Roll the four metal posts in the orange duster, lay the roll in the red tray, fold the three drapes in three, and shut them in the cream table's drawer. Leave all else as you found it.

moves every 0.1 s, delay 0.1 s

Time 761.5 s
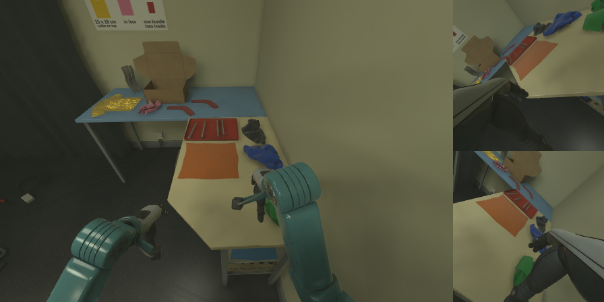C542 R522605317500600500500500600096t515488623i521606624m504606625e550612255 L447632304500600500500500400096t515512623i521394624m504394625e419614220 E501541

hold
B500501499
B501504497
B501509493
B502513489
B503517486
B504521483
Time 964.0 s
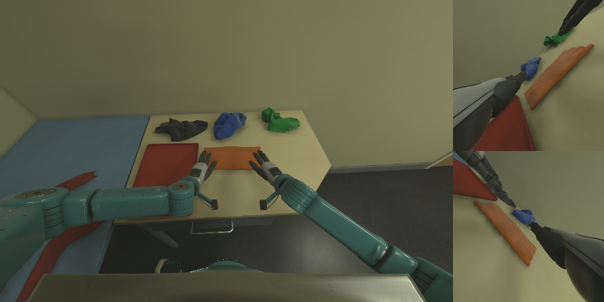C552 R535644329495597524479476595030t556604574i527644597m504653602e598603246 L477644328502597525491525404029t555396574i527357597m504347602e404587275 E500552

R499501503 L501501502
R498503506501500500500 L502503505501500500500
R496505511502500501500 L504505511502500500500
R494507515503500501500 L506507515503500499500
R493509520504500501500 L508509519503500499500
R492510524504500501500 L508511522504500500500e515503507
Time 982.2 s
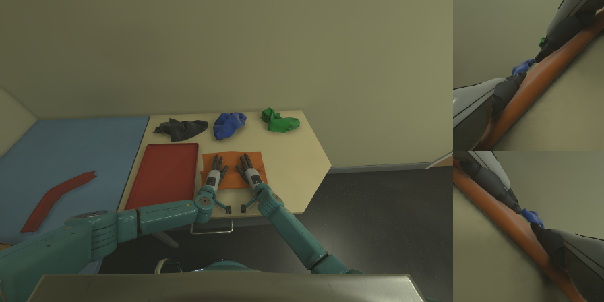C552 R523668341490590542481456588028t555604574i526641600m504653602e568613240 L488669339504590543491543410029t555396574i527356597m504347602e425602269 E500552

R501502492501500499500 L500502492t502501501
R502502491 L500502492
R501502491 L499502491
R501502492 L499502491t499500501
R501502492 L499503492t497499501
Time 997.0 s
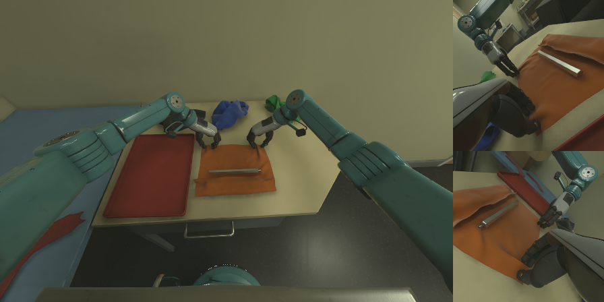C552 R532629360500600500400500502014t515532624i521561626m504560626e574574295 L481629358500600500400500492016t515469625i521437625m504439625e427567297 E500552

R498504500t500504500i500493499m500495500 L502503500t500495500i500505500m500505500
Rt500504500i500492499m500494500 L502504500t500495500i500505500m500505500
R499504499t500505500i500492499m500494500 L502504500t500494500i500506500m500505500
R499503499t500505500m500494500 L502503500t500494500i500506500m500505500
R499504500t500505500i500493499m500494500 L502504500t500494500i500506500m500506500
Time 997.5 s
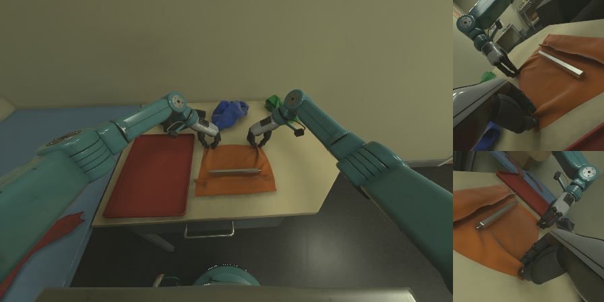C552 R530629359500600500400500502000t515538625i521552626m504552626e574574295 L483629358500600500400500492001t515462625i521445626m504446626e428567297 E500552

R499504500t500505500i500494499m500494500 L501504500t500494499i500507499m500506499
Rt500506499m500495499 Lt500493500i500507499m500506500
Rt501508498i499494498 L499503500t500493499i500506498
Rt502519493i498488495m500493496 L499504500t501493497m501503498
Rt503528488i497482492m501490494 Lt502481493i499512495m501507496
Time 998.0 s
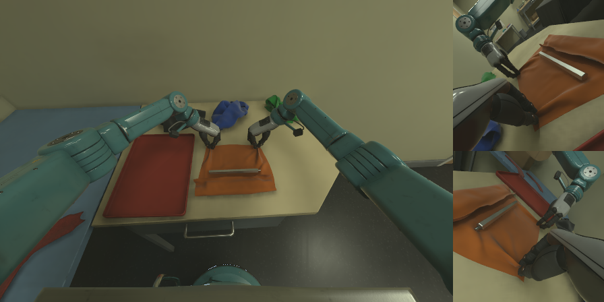C552 R530629360500600500400500502000t515538625i521550626m504548626e573574296 L483629358500600501400500492000t515461626i521448626m504450627e428567298 E500552

Rt503530487i497481491 Lt503472488i498518492m501510494
Lt503469486i497520491m501511494
hold
Lm501510495
hold
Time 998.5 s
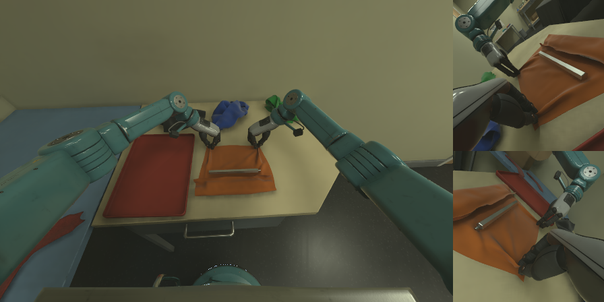C552 R530629360500600500400500502000t515540625i523549625m506548626e573573296 L483629358500600500400500492000t515459625i522450626m507451626e428567297 E500552

R501503499 L499503500
R501501499 L499500500
R502497498 L498497499t504471487
R502492497 L498491498
R502487497 L499486497
R502485497 L499484497
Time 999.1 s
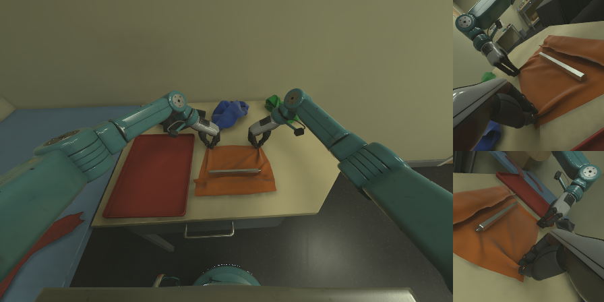C552 R530626358500600500400500502000t515540625i523549625m506548626e576574295 L483626357500600500400500492000t514459625i522450625m506450626e425566297 E500552

R501485497 L499485496
R501485495i496482491 L499485495
R502485493 L498486494
R502486492 L499486492
R501487491 L499486491
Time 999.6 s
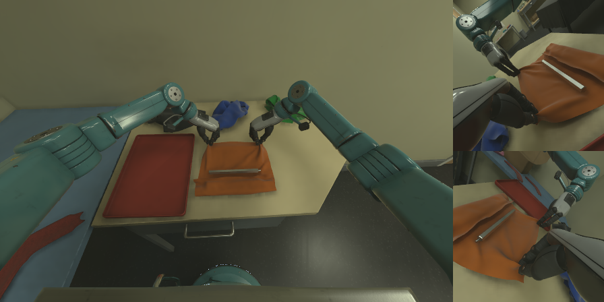C552 R530619356500600500400500502000t515540625i522550625m506548626e581574293 L483619354500600500400500492000t514459625i522450626m506450626e420563297 E500552

R501487491 L499487491
R501487491 L499487491
R501487490 L499487491
R501487490 L499487491
R501488490 L499488490
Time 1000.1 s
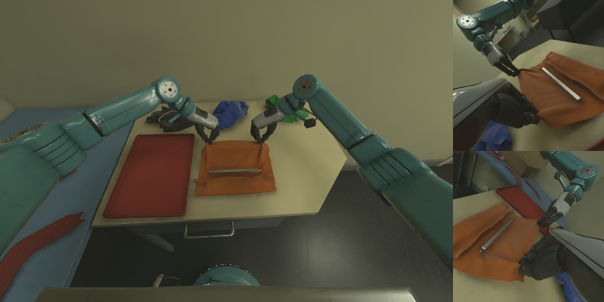C552 R530612351500600500400500502000t515540625i522550625m506548626e586574291 L483612350500600500400500492000t514459625i522450626m506450626e414561295 E500552

R501489489 L499489489
R501491487 L499490487e487494498
R501492486 L499491486
R501493485 L499493485
R501492485 L499493485
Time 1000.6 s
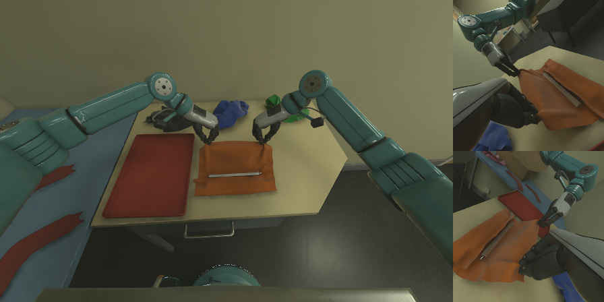C552 R530605343500600500400500502000t515540625i522550625m506548626e591575288 L483605342500600500400500492000t514459625i522450626m506450626e408558293 E500552

R501493485 L499493485
R501493486 L499493486
R501494486 L499493487
R501495488 L499494488
R501496492 L499496492
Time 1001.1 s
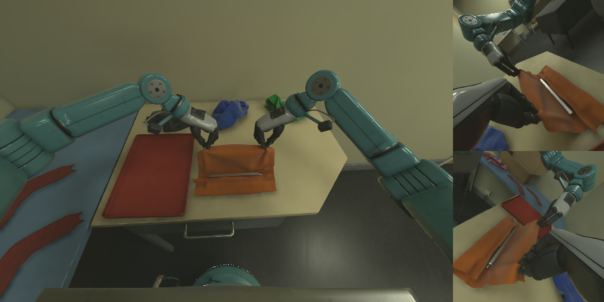C552 R531602336500600500400500502000t515540625i522550625m506548626e595576285 L483602335500600500400500492000t514459625i522450626m506450626e403557291 E500552

R501498495 L499498496
R501499498
hold
hold
hold
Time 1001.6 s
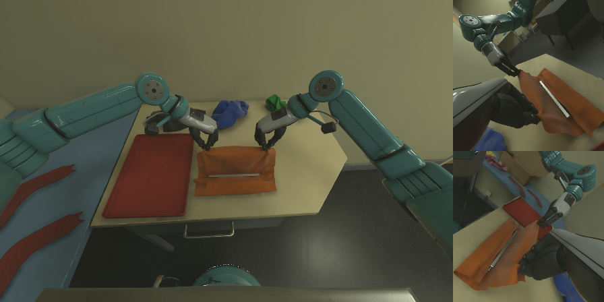C552 R531601335500600500400500502000t515540625i522550625m506548626e596576285 L483601333500600500400500492000t514459625i522450626m506450626e403557291 E500552

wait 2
R500500499501500500500 L499500499501500501500
R500499497 L500499497502500501500
R501497495503500499500 L500497495503500500500
R501495493505500499500 L500495492504500500500
R500494492506500500500 L499494491505500501500
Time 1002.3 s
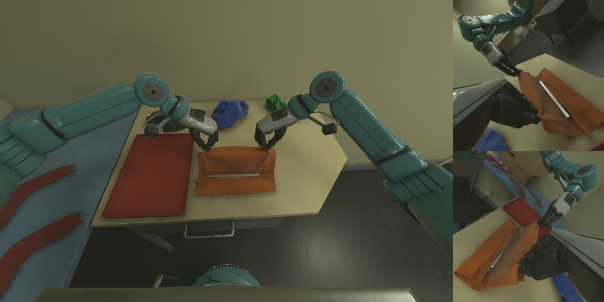C552 R531600333500600503400500502000t515540625i522550625m506548626e598576283 L483600332500600503400500492000t514459625i522450626m506450626e401556290 E500552

R500494491505500500500 L500494491506500501500
R500494491505500500500 L500495491506500500500
R500494491506499500500 L500494490505500500500
R500495491506499500500e510498494 L500494490505500501500
R499495490505500500500 L501495490505500501500e493494497
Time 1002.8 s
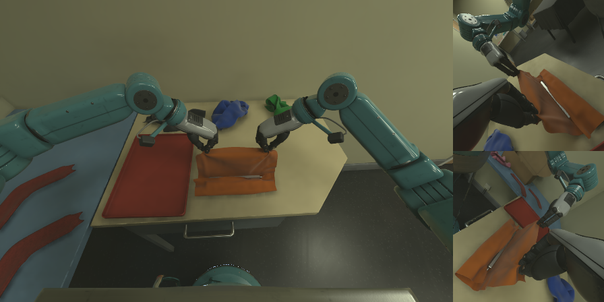C552 R530596328500599515400500502000t515540625i522550625m506548626e602577280 L484596327498599515400500492000t514459625i522450626m506450626e397555288 E500552

R500496490505500500500 L501497489505500500500
R500497490505500500500 L500497489505500500500
R500498489504500500500 L500498489504500500500
R500499489504500500500 L500498489504500500500
R500499490504500499500 L500499489504500501500
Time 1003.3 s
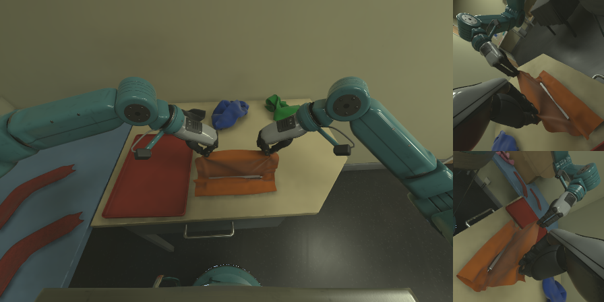C552 R530595323500597523400500502000t515540625i522550625m506548626e606577276 L484595321498597523400500492000t514459625i522450626m506450626e394553286 E500552

R500499491503500499500 L500499490504500501500
R500499493502500500500 L500499493
R500500495502500500500 L500500496501500500500
R500500498501500500500 L500500498
hold
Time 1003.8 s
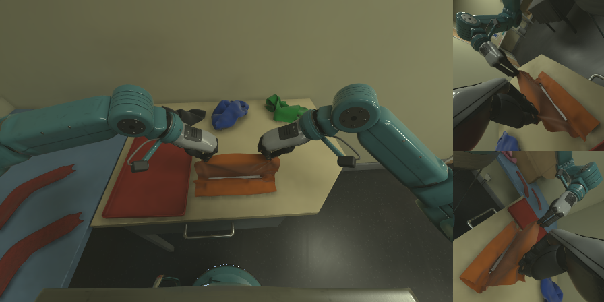C552 R530594320501596528400500502000t515540625i522550625m506548626e608577274 L484595318497596527400500491000t514459625i522450626m506450626e393554285 E500552

hold
R501501498 L499501498
R501502495500500501500 L499502495500500499500
R500504492500500502500 L500504491501500498500
R500505489500500503500 L500505488501501497500
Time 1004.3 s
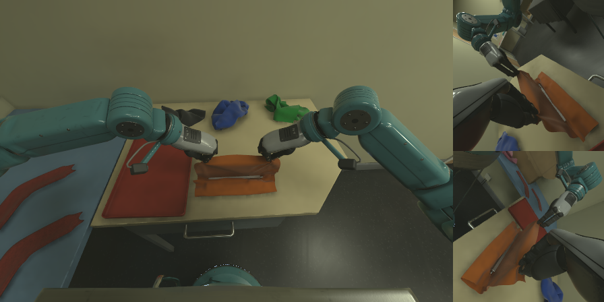C552 R530595318499596527400499502000t515540625i522550626m506548626e609578272 L484595316499596528400501491000t514459625i522450626m506450626e392554284 E500552

R501506487500500503500 L499506486500501497500
R501506486500500503500 L499506486500500497500
R501506485500500503500 L500506485500500497500
R501507485500500503500 L500506485500500497500
R500507486500500503500 L499507485500500497500
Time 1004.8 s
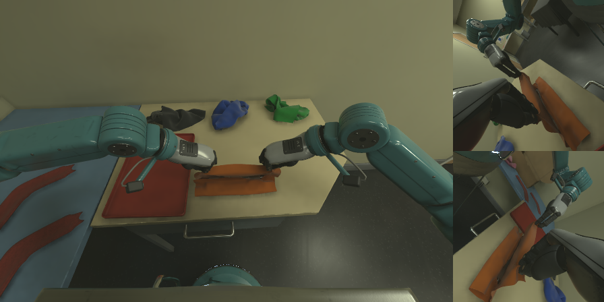C552 R531599311494596527400493502000t515540625i522550625m506548626e614579265 L484599308504596528401507492000t514459625i522450626m506450626e388558279 E500552

R500507486500500503500 L499508486500500496500
R500508487500500504500 L499508486500500496500
R501509487500500504500 L499509487500500497500
R501510487500500503500 L500510487500500497500
R501511488500500503500 L500511488500501497500
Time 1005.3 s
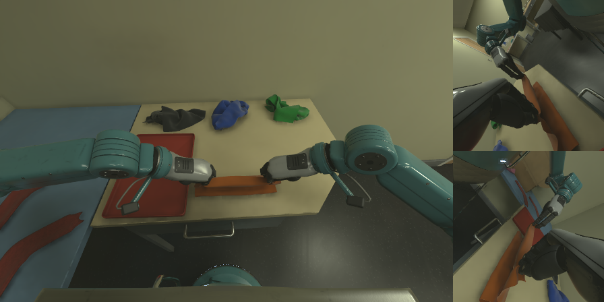C552 R531603304488595527401487502000t515540625i522550625m506548626e618580256 L484603302510595528401512492000t514459625i522450625m506450626e385562273 E500552

R500511488500500503500 L499511488501500497500
R500511488500500504500 L499511488501500496500
R501511488500500504500 L499511488500500496500
R501511488501500503500 L500511488500500497500
R500512489502500502500 L500512489502500498500
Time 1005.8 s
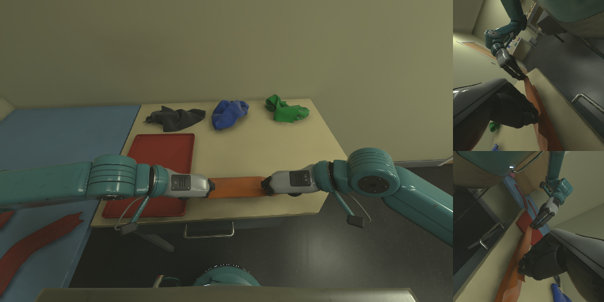C552 R531609298482594528402481502000t515540625i522550625m506548626e622580247 L484609296516594529402519492000t514459625i522450625m506450626e382566267 E500552

R500513490502500501500 L500512490503500498500
R500513491503501501500 L500513491503499499500
R500514491504501500500 L500514491504499500500
R500514491504501500500 L500514491504499501500
R500514492504501500500 L500514492504499500500
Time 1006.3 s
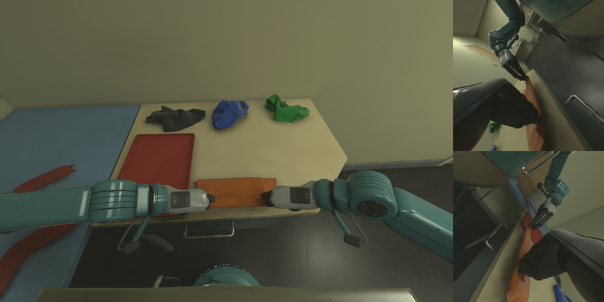C552 R531616293481592533402479502000t515540625i522550625m506548626e623580240 L484616291517592535402521493000t514459625i522450625m506450626e381572261 E500552

R500515493505501500500 L500515493505499500500
R500515494506501500500 L500516494506499501500
R500515495507501500500 L500515495507499501500
R500514496507502500500 L500514496507498500500
R500511497505501499500 L500511497505499500500
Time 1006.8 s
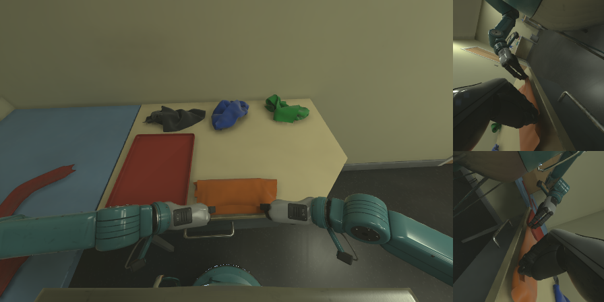C552 R531623291482588543402479502000t515540625i522550625m506548626e623581232 L484623288515588544402521493000t514459625i522451625m506450626e382579254 E500552

R500507498503501499500 L500507498503499500500
R500504499 L500503499502500500500
R500501500501500500500
R500500500
hold
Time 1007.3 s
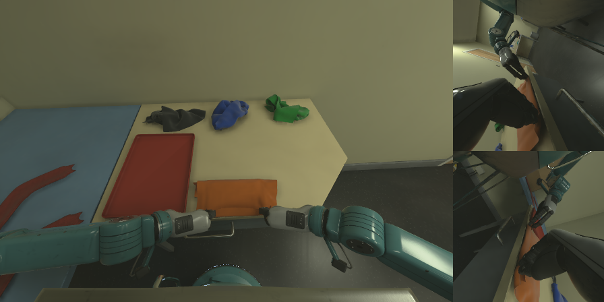C552 R531626290483586547402479502000t515540625i522550625m506548626e622582230 L484626287515586548402521493000t514459625i522451625m506450626e382581252 E500552

Li497517492
Rt502518492i498490495m498497496 L499500500t503482492i498509496m499504497
R501499499t500499498i499507500m499511500 Lt502501498i499493500m498490500
Rt500486500i500517501m498518500 L499499499t501515499i499482500m498485499
R501499499t500482500i499519501m499516500 Lt502518500i499480500m499485500
R501498499i499516500m499514500 L500498499t501517500i500483499m499486499
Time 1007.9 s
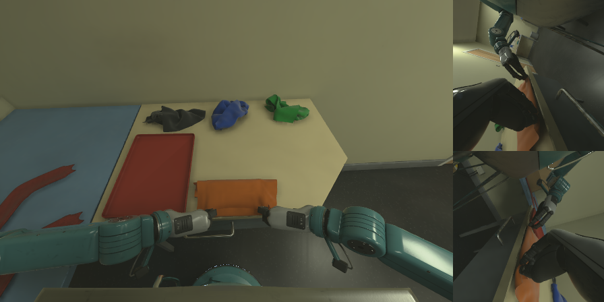C552 R531626290483586547402479502017t515531624i522563626m504563625e623582230 L484626287515586548402521493017t515469624i521437626m504438625e382580251 E500552

R501498498t500493500i499506499m500506500 L500498499t500508500i500493500m500493500
Ri500501499 L499498499t500502500i500499500e499497502
R500499499 L499499499t500499500e499497502
R501498499 L499499499
Lt500499500
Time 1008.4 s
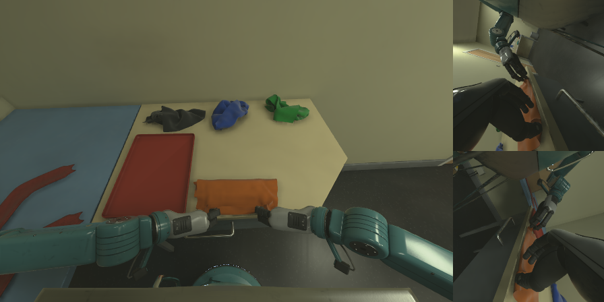C552 R532625289483586547402479502030t515524624i521569625m504569625e624581229 L484625287515586549402521493031t515476624i521430625m504430625e382579252 E500552

hold
hold
hold
R500499501498500500500 L500499500498500501500t500504500i500497500m500497500
R500498502497500499500 L500497502497500501500t500509500i500491500m500491500
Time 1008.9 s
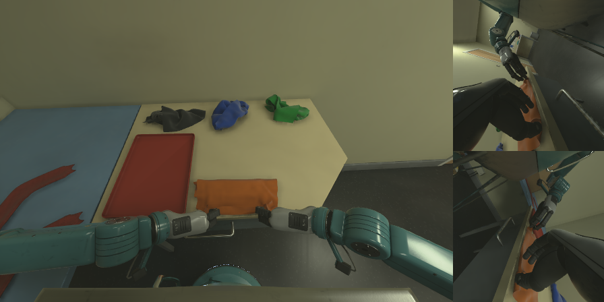C552 R532624289483587547402479502030t515524624i521569625m504569625e624580230 L483625286515587548402520493031t515476624i521430625m504430625e382579252 E500552

R500496504494500498500 L500495504494500501500t500514500i500486500m500486500
R500494505491500498500 L500494505491499502500t500517500i500483500m500483500
R501493508489500498500 L500493507489499502500t500519500i500482500m500482500
R501492509487501498500 L499492509487500502500t500519500i500483500m500482500
R501491509486501497500 L499492510486499503500t500514500i500487500m500486500
